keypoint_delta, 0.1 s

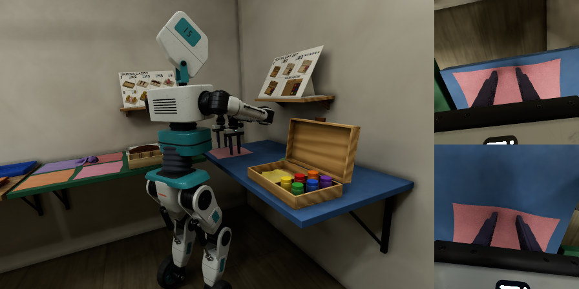R 91 413 1452, 0 100 0, -93 0 -36, 44. L 10 413 1664, 0 100 0, 93 0 36, 43. Base. Camera 1234, -2 23 97, 100 8 0

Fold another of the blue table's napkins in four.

R500503500 L500503500 B500500500
